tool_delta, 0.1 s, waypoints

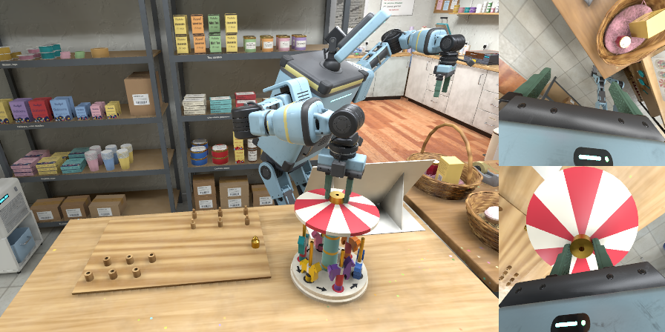R 224 447 732, -1 100 0, 89 1 -45, 39. L 861 347 1450, 0 100 0, -69 0 -72, 110. Base. Camera 727, -1 44 90, 100 2 0

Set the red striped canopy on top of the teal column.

R501500503500500500490 L500500500500500500500 B500500500
